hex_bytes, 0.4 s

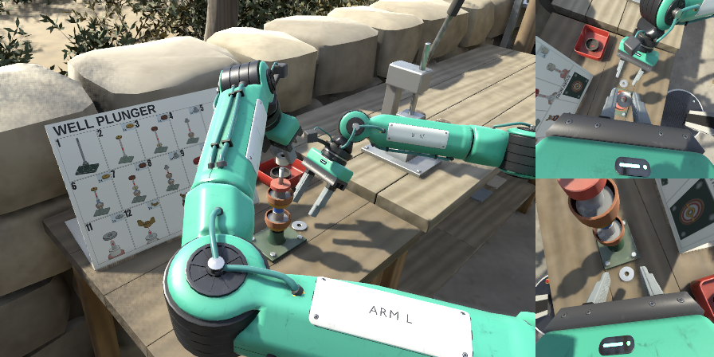R 117 591 822, -46 83 -32, -57 0 82, 56. L 53 425 760, 35 82 44, 79 -1 -61, 26. Camera 654, 3 54 84, 100 -5 0

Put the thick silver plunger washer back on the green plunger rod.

7F580381F8008008017E87E17FC838800800801DD5
